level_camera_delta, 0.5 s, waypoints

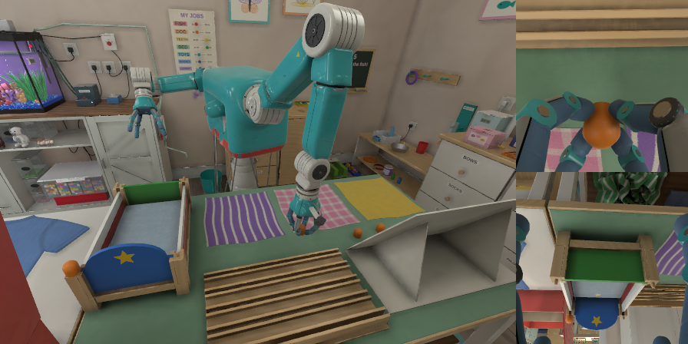R -410 320 853, 17 83 -53, 85 -40 -35, 126, tips 0 -73 123, 72 0 123, 0 72 123, -72 0 123. L 141 490 520, -1 100 0, -53 0 -85, 18, tips 0 16 122, 17 0 122, 0 -15 122, -15 0 122. Base. Camera 546, 1 50 87, 100 -3 0

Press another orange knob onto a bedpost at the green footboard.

R500500500 L359420469500540500485t500474482i466500473m500536470r536500471
